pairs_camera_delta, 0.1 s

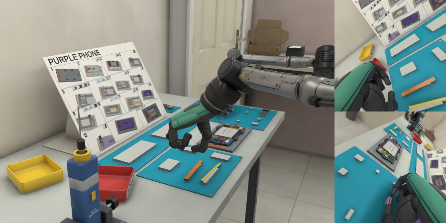R 220 10 1267, -1 95 31, -48 27 -83, 12, tips 17 28 107, 17 66 108, 7 43 74, -10 40 66, -21 39 59. L 47 96 784, 0 95 32, 94 12 -33, 6, tips 18 -32 106, 18 -62 108, 7 -44 74, -10 -40 66, -21 -39 60. Base. Camera 1263, 1 -95 -31

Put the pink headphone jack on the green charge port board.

R: position x=+0 y=+0 z=+0 grip=-6 thumb thumb_x=+0 thumb_y=+4 thumb_z=+0 index index_x=+0 index_y=-5 index_z=+0 middle middle_x=+0 middle_y=+0 middle_z=+0 ring ring_x=+0 ring_y=+0 ring_z=+0 little little_x=+0 little_y=+0 little_z=+0 | L: position x=+0 y=+0 z=+0 grip=+1 thumb thumb_x=+0 thumb_y=+0 thumb_z=+0 index index_x=+0 index_y=+0 index_z=+0 middle middle_x=+0 middle_y=+1 middle_z=+0 ring ring_x=+0 ring_y=+0 ring_z=+0 little little_x=+0 little_y=+0 little_z=+0 | base forward=+0 left=+0 turn_left=+0.0
